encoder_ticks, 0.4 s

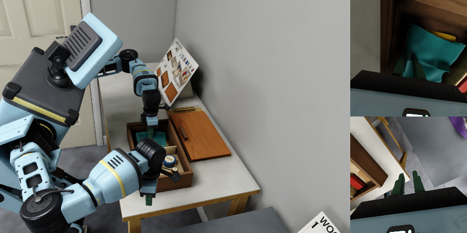R joints 145 70 -102 109 -79 97 47, 466 -387 138, 1 0 -100, -15 -99 0, 22. L joints 130 24 -100 102 96 -82 -94, 489 72 44, 0 0 -100, 16 -99 0, 22. Torso joints 340. Base. Camera 424 -1009 920, 13 81 -58, 99 -11 7
3703,2843,885,3284,1147,3148,2587,22,3526,2324,910,3205,3143,1114,974,22,340,0,0,2048

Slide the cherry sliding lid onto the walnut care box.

3697,2821,887,3278,1150,3141,2631,22,3536,2324,922,3202,3156,1099,970,22,340,0,0,2048
